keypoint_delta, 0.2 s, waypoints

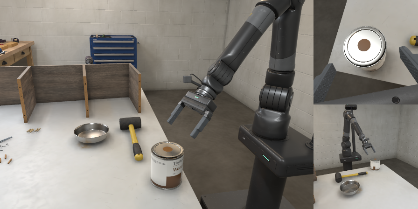R 93 352 745, -57 72 -39, -56 0 83, 110. Camera 535, 1 35 94, 100 -3 0

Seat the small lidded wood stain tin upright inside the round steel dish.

R493515493502499499500499498
